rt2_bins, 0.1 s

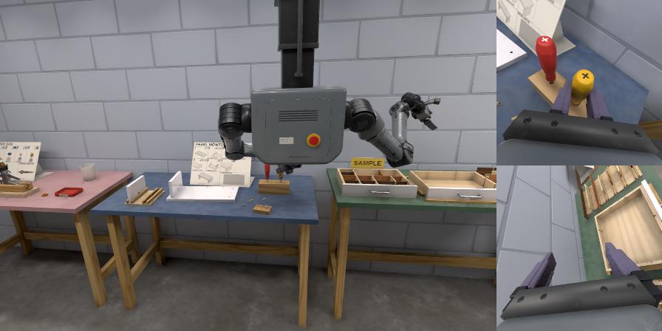R 494 -759 453, 37 -75 -55, -79 6 -61, 94. L 577 34 148, 74 39 -54, 49 -87 5, 31. Base. Camera -1092 99 748, 94 7 -32, 7 -100 -4

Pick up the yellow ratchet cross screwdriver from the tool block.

0 128 128 128 128 128 128 0 128 128 128 128 128 128 255 128 128 128
